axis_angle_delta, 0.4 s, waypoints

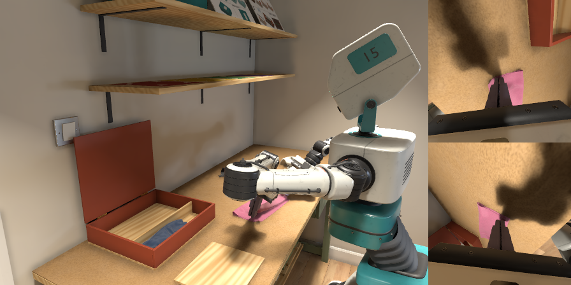R 388 -105 34, 34 60 -73, -90 -2 -43, 2. L 398 160 36, 32 -18 -93, 95 3 32, 2. Base. Camera -179 1092 596, 62 -75 -25, -77 -63 -1

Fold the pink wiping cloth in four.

right position: -0.1 -0.4 0.1; rotation: 0.44 -0.88 0.16 4.0; gripper: 0.3
left position: -0.1 0.1 0.2; rotation: -0.92 -0.21 -0.32 4.6; gripper: 0.3
base: 0.0 0.0 0.0
